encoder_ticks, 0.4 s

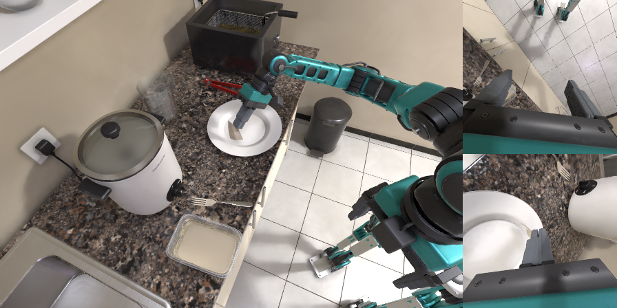R joints -28 59 50 104 -96 76 -115, 390 -529 115, 62 17 -77, 74 20 64, 1. L joints 124 4 -87 86 -56 97 -95, 342 -61 313, 0 0 -100, 0 100 0, 94. Torso joints 245. Camera 565 -45 709, -16 -54 -83, -93 36 -6
1734,2722,2615,3226,950,2917,740,1,3460,2095,1061,3030,1409,3151,972,94,245

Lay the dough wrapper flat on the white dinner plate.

1772,2764,2558,3095,981,2882,653,0,3460,2095,1061,3030,1409,3151,972,94,245
